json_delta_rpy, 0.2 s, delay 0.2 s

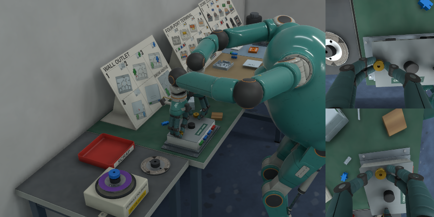R 424 211 69, 1 0 -100, -93 38 -1, 30, tips 0 -24 145, 12 23 147, -12 22 147. L 468 355 69, 0 0 -100, -40 -92 0, 16, tips 0 17 146, 12 -16 146, -12 -17 147. Base. Camera 231 1688 955, 19 -85 -50, -98 -19 -5

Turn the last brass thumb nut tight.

{"right": {"position": {"x": -0.4, "y": 0.7, "z": 0.1}, "rotation": {"roll": -0.3, "pitch": 0.1, "yaw": 22.6}}, "left": {"position": {"x": -0.6, "y": 0.4, "z": -0.5}, "rotation": {"roll": -0.2, "pitch": 0.5, "yaw": -22.7}, "grip": 0.02, "thumb": {"thumb_x": 0.0, "thumb_y": 1.2, "thumb_z": 0.0}}}
